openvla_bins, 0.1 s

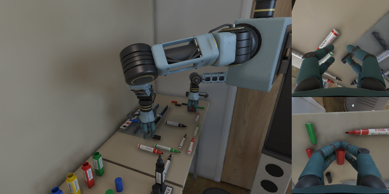R 320 85 1185, 4 92 40, -44 37 -81, 0, tips 19 -6 131, 19 8 131, -19 19 131, -19 -19 131. L 6 177 860, 4 91 42, -28 -39 88, 29, tips 18 23 131, 19 -23 131, -19 -23 131, -19 23 131. Base. Camera 576, -4 -92 -40

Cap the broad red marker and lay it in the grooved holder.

128 125 127 128 128 128 0 128 127 130 128 130 130 128 131 130 128 125 130 128 133 122 128 156 139 66 128 128 128 128 128 128 128 128 128 128 128 128 128 128 128
